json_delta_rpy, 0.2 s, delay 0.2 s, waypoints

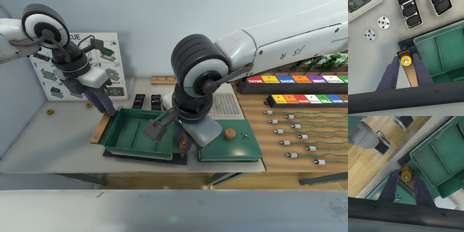R 288 -31 939, 0 0 -100, 80 60 0, 34. L 419 244 938, 0 0 -100, -31 -95 0, 34. Base. Head 0 55. Camera 142 0 1294, 57 0 -82, 0 -100 0

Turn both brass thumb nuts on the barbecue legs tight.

{"right": {"position": {"x": 0.5, "y": 0.0, "z": 0.0}, "rotation": {"roll": 0.0, "pitch": 0.0, "yaw": 50.8}}, "left": {"position": {"x": -0.1, "y": -0.1, "z": 0.6}, "rotation": {"roll": 0.0, "pitch": 0.0, "yaw": 55.5}}, "base": {"forward": -0.1, "left": 0.0, "turn_left": -0.1}, "head": {"pan": -0.3, "tilt": 0.0}}
